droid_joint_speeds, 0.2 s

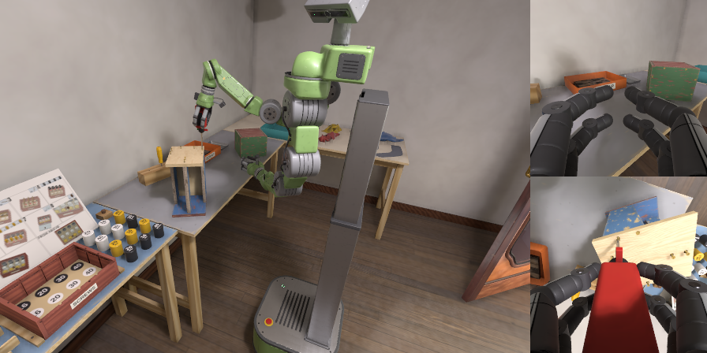R joints -15 22 70 36 119 149 29, 613 -50 1226, 25 6 -97, -27 96 -1, 34, tips 19 -24 145, 18 26 145, -18 24 145, -18 -24 145. L joints -56 -10 35 45 32 30 45, 462 -252 981, 77 -64 0, -64 -77 0, 11, tips 18 14 147, 18 -14 146, -18 -14 147, -18 13 146. Torso joints 837. Base. Camera -99 1016 1620, 29 -83 -47, -93 -36 5

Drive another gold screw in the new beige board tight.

[0.00, -0.02, 0.00, 0.01, 0.00, 0.00, 0.00, 0.84, 0.000, 0.000, 0.000, 0.000, 0.000, 0.000, 0.000, 0.000, 0.000, 0.000, 0.000, 0.000, 0.00, 0.00, 0.00, 0.00, 0.00, 0.00, 0.00, 0.91, 0.000, 0.000, 0.000, 0.000, 0.000, 0.000, 0.000, 0.000, 0.000, 0.000, 0.000, 0.000, 0.000, 0.000, 0.000, 0.00]
